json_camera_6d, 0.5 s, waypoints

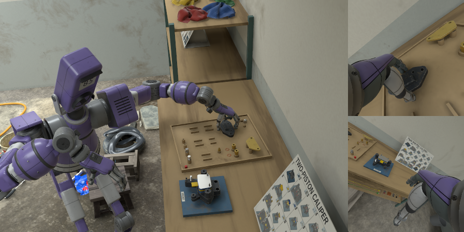R -229 229 1359, 8 83 56, 99 1 -16, 96, tips 15 -12 123, 21 106 124, 4 106 125, -13 107 122. L 269 56 1994, 8 83 55, -99 14 -8, 72, tips 15 -4 125, 24 -91 126, 6 -90 125, -10 -40 66. Base. Camera 2014, -7 -83 -55
{"right": {"position": [-0.229, 0.229, 1.359], "rotation": [0.142, -0.561, 0.815, 0.987, 0.014, -0.162], "gripper": 0.096, "thumb": [0.015, -0.012, 0.123], "index": [0.021, 0.106, 0.124], "middle": [0.004, 0.106, 0.125], "ring": [-0.013, 0.107, 0.122]}, "left": {"position": [0.269, 0.056, 1.994], "rotation": [0.143, 0.539, -0.830, -0.987, 0.144, -0.077], "gripper": 0.072, "thumb": [0.015, -0.004, 0.125], "index": [0.024, -0.091, 0.126], "middle": [0.006, -0.090, 0.125], "ring": [-0.010, -0.040, 0.066]}, "base": [0.000, 0.000, 0.000]}

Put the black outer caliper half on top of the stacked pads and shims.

{"right": {"position": [-0.229, 0.229, 1.359], "rotation": [0.142, -0.561, 0.815, 0.987, 0.014, -0.162], "gripper": 0.096, "thumb": [0.015, -0.012, 0.123], "index": [0.021, 0.106, 0.124], "middle": [0.004, 0.106, 0.125], "ring": [-0.013, 0.107, 0.122]}, "left": {"position": [0.269, 0.056, 1.993], "rotation": [0.143, 0.539, -0.830, -0.987, 0.144, -0.077], "gripper": 0.062, "thumb": [0.015, -0.007, 0.125], "index": [0.024, -0.085, 0.126], "middle": [0.006, -0.081, 0.126], "ring": [-0.010, -0.040, 0.066]}, "base": [0.000, 0.000, 0.000]}
